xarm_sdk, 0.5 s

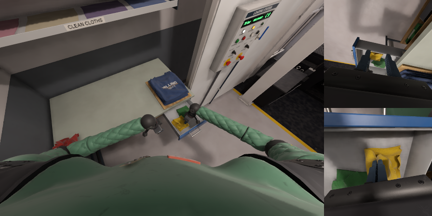R 540 -223 740, -13 18 -97, -69 69 22, 2. L 430 12 897, 20 -32 -93, 85 53 0, 40. Base. Head 0 58. Camera 128 -2 1664, 52 0 -85, 0 -100 0
right.set_servo_cartesian([539.7, -222.5, 739.7, 167.2, 2.1, -135.6])
right.set_gripper_position(18)
left.set_servo_cartesian([429.9, 12.0, 896.5, -179.9, 22.0, 121.7])
left.set_gripper_position(306)
base.move(0.0, 0.0, 0.0)
head.move(-0.1, 58.0)

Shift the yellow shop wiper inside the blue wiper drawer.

right.set_servo_cartesian([535.9, -224.1, 721.7, 174.4, 1.9, -128.2])
right.set_gripper_position(0)
left.set_servo_cartesian([429.9, 11.9, 896.5, -179.9, 22.0, 121.7])
head.move(-0.2, 57.9)
